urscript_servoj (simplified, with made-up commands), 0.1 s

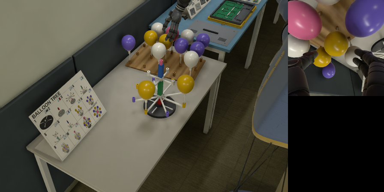R joints 100 71 -121 82 -46 15 -18, 820 -672 991, 35 24 -90, -56 83 1, 110, tips 0 -67 176, 15 66 178, -15 66 178. Torso joints 842. Base. Camera 218 1142 2138, 29 -69 -67, -92 -39 -1
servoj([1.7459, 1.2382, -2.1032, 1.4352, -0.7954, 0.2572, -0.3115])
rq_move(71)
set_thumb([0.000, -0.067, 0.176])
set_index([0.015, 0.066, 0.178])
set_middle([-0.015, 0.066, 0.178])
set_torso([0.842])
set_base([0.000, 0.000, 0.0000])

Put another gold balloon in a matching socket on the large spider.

servoj([1.6987, 1.2257, -2.1006, 1.4145, -0.7532, 0.2576, -0.3141])
rq_move(88)
set_thumb([0.000, -0.062, 0.176])
set_index([0.015, 0.061, 0.178])
set_middle([-0.015, 0.060, 0.178])
set_base([0.000, 0.000, -0.0001])
